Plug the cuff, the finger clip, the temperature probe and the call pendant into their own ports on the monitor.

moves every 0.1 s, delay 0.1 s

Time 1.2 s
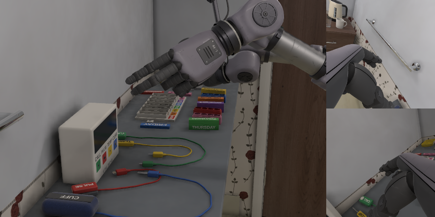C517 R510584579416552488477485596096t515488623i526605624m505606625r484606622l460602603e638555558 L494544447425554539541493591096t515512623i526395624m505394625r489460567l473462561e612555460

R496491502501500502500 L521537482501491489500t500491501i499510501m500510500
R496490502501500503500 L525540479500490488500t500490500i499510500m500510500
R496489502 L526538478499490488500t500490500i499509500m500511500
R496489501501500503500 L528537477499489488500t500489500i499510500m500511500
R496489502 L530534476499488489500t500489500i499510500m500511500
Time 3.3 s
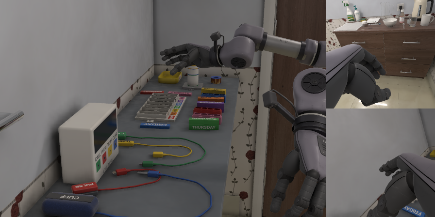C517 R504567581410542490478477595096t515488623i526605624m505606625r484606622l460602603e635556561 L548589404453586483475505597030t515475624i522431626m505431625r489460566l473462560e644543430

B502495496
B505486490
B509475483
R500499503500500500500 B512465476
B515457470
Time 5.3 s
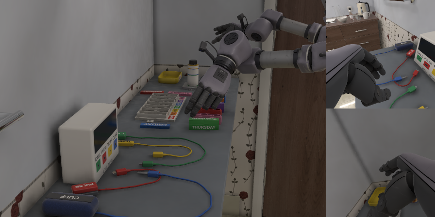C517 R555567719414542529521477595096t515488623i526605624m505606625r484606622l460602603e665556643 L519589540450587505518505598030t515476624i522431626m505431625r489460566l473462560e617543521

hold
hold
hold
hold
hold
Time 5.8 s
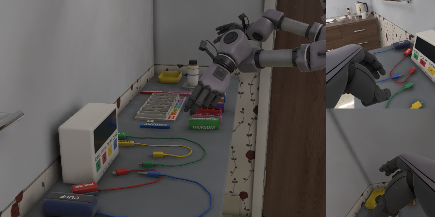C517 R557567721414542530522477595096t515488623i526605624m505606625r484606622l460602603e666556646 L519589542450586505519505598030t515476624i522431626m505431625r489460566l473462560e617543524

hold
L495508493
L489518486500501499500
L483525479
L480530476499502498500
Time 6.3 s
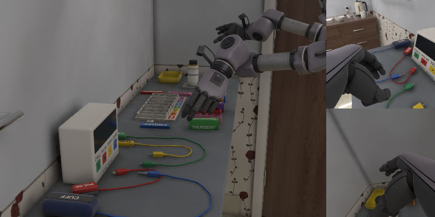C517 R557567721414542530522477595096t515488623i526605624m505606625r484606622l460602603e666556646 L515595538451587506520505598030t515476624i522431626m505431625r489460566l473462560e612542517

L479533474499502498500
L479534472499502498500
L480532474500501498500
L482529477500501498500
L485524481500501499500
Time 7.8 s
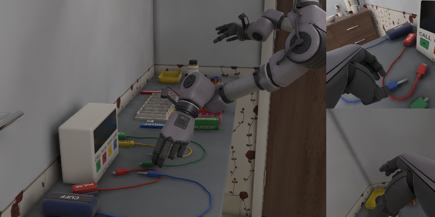C517 R557567721414541530522477595096t515488623i526605624m505606625r484606622l460602603e666556646 L496619521469595503524505597014t516466622i522437624m505436624r489460565l473462559e588543513

L485510501497499488500t499508503i500496502m500497502r500500501l500500501
L491514501498500493500i500497501
L499516501
L506514499m500499500
L509509497
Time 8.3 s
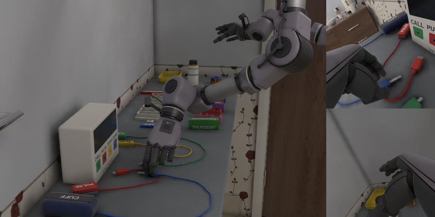C517 R557567721414542530522477595096t515488623i526605624m505606625r484606622l460602603e666556646 L492626521482598499525505597024t515473625i522433625m505433626r489460566l473462560e578547521

L510505496
L509502498
L506501499
hold
Lt499501500
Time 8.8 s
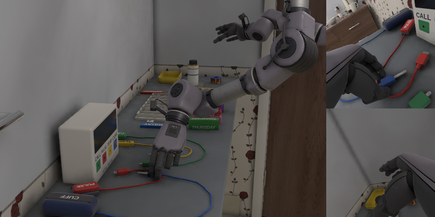C517 R557567721414542530522477595096t515488623i526605624m505606625r484606622l460602603e666556646 L495627520482598499525505597025t516473625i522433625m505433625r489460566l473462560e581547520

hold
Lt499498500i500502500m500501500
L501502499t499495500i500505500m500505500
L501503498t499494500i500505500
Lt500494500i499506500m500505500
Lt500494500i499506500m500505500
Lt500499499i500501499m500505500
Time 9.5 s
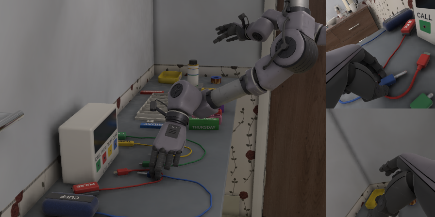C517 R557567721414541530522477595096t515488623i526605624m505606625r484606622l460602603e666556646 L495628519482598499525506597015t515468625i522439626m505437625r489460566l473462560e581547520

Lt501490497i500506498m500504499
Lt503475491i499514495m500511495r500500498l500500498
Lt505463483i498521492m500517491r500500497
Lt506463480i498523490m500518491r500500497l500500497
Lm500516492r500500497
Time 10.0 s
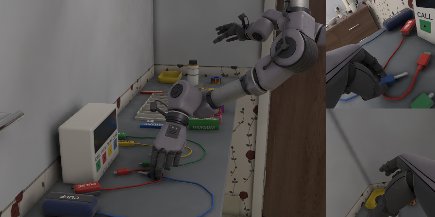C517 R557567721414542530522477595096t515488623i526605624m505606625r484606622l460602603e666556646 L495628519482598499525506597008t513463624i522438626m505441624r489460564l473462558e581547520

Lt507464481r500500497l500500498
Lr500500497l500500498
Lr500500497l500500498
hold
L501501502i498524490r500499498l500499498
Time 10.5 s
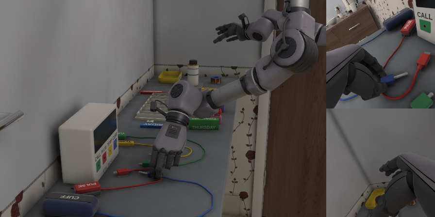C517 R557567721414542530522477595096t515488623i526605624m505606625r484606622l460602603e666556646 L495628519482598499525506597008t513462624i522438626m505441624r489460559l473462554e581547520

L500495504500498499500
L499489507500497499500
L495481512500496500500r500499498l500499498
L493478517500495500500
L491482527500493499500
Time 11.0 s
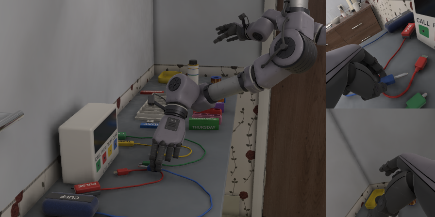C517 R557567721414542530522477595096t515488623i526605624m505606625r484606622l460602603e666556646 L495623522482598498520506598008t513463624i522438626m505441624r488458556l473461552e580547520

L490489535500492499500
L490494540500492499500
L490496539500492499500
L490497535500493499500
L490498528500495499500
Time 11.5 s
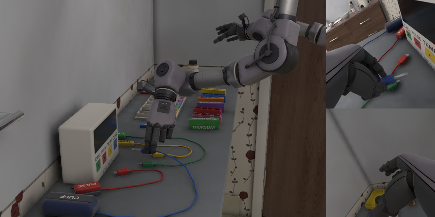C517 R557567721414542530522477595096t515488623i526605624m505606625r484606622l460602603e666556646 L490618540484599496506505600008t513463624i522438626m505441624r488458556l472461551e574553536

L491500520
L491501514500499500500
L494501507
hold
hold
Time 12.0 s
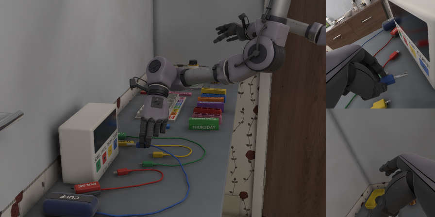C517 R557567721414541530522477595096t515488623i526605624m505606625r484606622l460602603e666556646 L486618548485599495503505600008t513463624i522438626m505441624r488458556l472461551e568554547

hold
hold
hold
L500500499
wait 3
L493501501500499500500
L486502503500499501500
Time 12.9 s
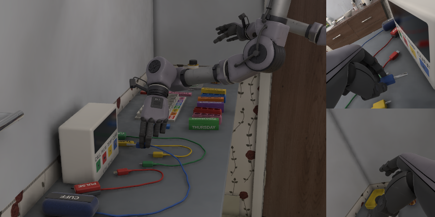C517 R557567721414542530522477595096t515488623i526605624m505606625r484606622l460602603e666556646 L486618548485599495503505600008t513463624i522438626m505441624r488458556l472461551e567554547

L482500504
L485500503
L489500501
L492500502
L495500502
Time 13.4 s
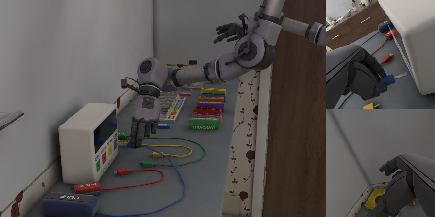C517 R557567721414542530522477595096t515488623i526605624m505606625r484606622l460602603e666556646 L478618549484599495502505600008t513463624i522438626m505441624r488458556l472461551e561553551

L496500502
L495500501
L494499501
L494499501
L495499502
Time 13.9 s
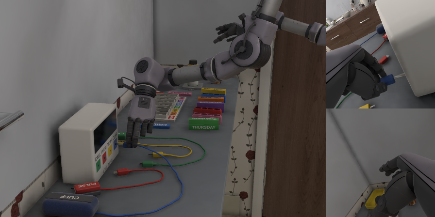C517 R557567721414542530522477595096t515488623i526605624m505606625r484606622l460602603e666556646 L476618550484599495502505600008t513463624i522438626m505441624r488458556l472461551e559552552

hold
hold
hold
L495500501
L491500502
L489498503
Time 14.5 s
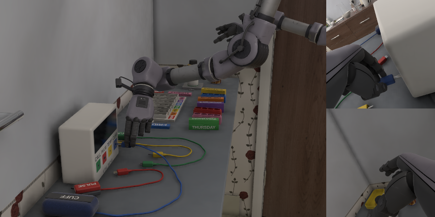C517 R557567721414542530522477595096t515488623i526605624m505606625r484606622l460602603e666556646 L474618550485599495502505600008t512462624i522438626m505441624r488458556l472461551e557552554

L488497505500500501500
L489496505
L486495507
L483493508
L482492510
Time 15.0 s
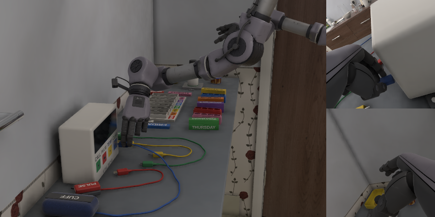C517 R558567721414542530522477595096t515488623i526605624m505606625r484606622l460602603e666556646 L472618551486599494501506600008t512462624i522438626m505441624r488458556l472461551e554551556

L483491510
L485491509
L485491507
L485491506
L485492506
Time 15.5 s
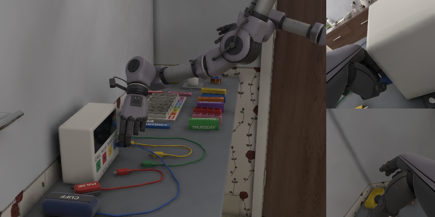C517 R558567720414542530522477595096t515488623i526605624m505606625r484606622l460602603e666556646 L471618551487599494501506600008t512461623i522437626m505440625r488458556l472461551e552550557

L485493507
L485494508
hold
L486495507
L486495506
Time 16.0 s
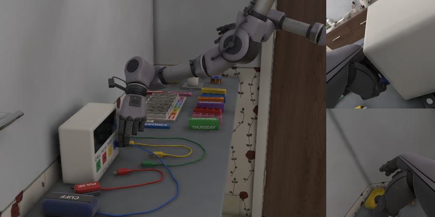C517 R558567720414542530522477595096t515488623i526605624m505606625r484606622l460602603e666556646 L470618551486599494501506600008t512461623i522437626m505440625r488458556l472461551e552550558

L486495505
L487495505
L490496504
L494497502
L499499500
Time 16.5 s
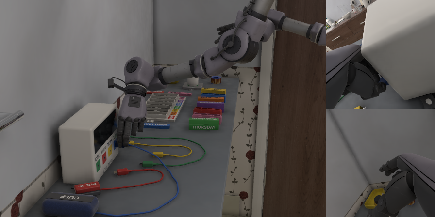C517 R558567721414542530522477595096t515488623i526605624m505606625r484606622l460602603e666556646 L470618551486599494501506600008t512461623i522437626m505440625r488458556l472461551e552550557

L503501498
L503501498
hold
hold
L500501500t507465481i498525490m500517492r500499500l500499500
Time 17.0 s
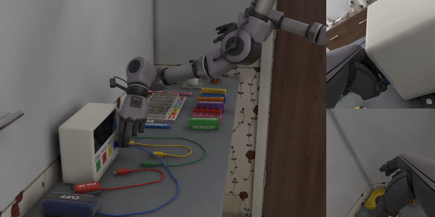C517 R557567721414541530522477595096t515488623i526605624m505606625r484606622l460602603e666556646 L470618551484599495502505600008t513462624i522437626m505440624r488458556l472461551e554551555

L499500500t505475488i499518493m500511494r500500502l500500502
Lt503496498i500504498m500499499r500501505l500501504
Lt502512501i501494499m500491501r500504507l500501504
Lt502514500i501493499m500490501r500502507l501502506
L501497500t502514500i501493499m500491501r500500506l500501505
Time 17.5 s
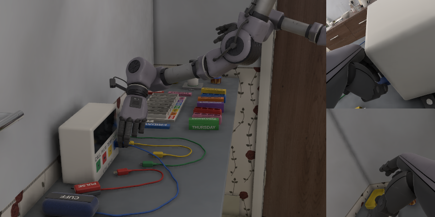C517 R557567721414542530522477595096t515488623i526605624m505606625r484606622l460602603e666556646 L470618551484599495502505600018t514468624i522435625m505435625r489461562l473461555e554551556

L504491499t501506500i500497500m500497500r500499503
L508484497500499501500t500501500
L511482489499495504500m500501500
L513484481499492508500
L513491475498489511500
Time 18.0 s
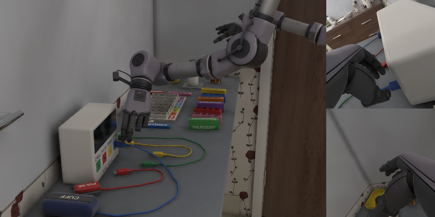C517 R557567721414542530522477595096t515488623i526605624m505606625r484606622l460602603e666556646 L474611547478597493496506600031t515477624i523430625m505430625r489460566l473462559e559552549

L511499473498487512500
L509507472498487512500
L508510471498487513500
L508514473498489511500
L506515477499492508500
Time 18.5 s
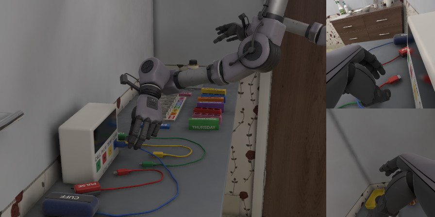C517 R557567721414542530522477595096t515488623i526605624m505606625r484606622l460602603e666556646 L478614532461591483473506596031t515476624i523430625m505431625r489460566l473462559e565552540

L503510486500495504500
hold
L500500500500500500500
hold
L500501500500501500500
